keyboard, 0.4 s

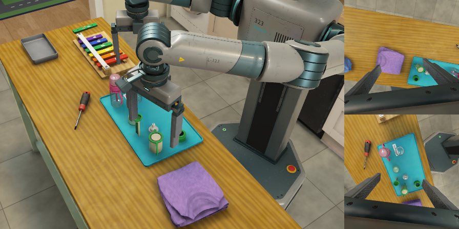R -74 733 976, 2 100 -1, 100 -2 8, 128. L -18 700 640, 0 100 0, -77 0 63, 128. Camera 1002, 3 71 70, 100 -4 0

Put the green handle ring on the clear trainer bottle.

R> d3 r2 s3 q1 j1
